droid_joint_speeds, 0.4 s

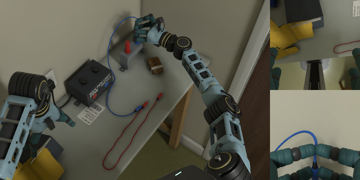R joints 43 52 -20 48 139 -29 2, 706 -545 178, 99 14 0, 14 -99 0, 0, tips 19 -5 109, 19 7 109, -19 10 108, -19 -11 108. L joints 121 6 -101 63 -60 97 -34, 498 0 269, 0 0 -100, 0 -100 0, 112, tips 19 66 131, 19 -66 131, -19 -66 131, -19 66 131. Torso joints 653. Base. Camera 26 138 1093, 41 -41 -82, -71 -70 0

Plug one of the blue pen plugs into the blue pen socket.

[-0.02, 0.02, 0.00, 0.04, 0.01, 0.02, 0.01, 0.86, 0.000, -0.034, 0.007, 0.000, 0.038, 0.012, 0.000, 0.030, 0.011, 0.000, -0.025, 0.011, 0.01, 0.02, 0.00, 0.03, 0.00, 0.00, 0.01, 0.00, 0.000, 0.000, 0.000, 0.000, 0.000, 0.000, 0.000, 0.000, 0.000, 0.000, 0.000, 0.000, 0.000, 0.000, 0.000, 0.000]
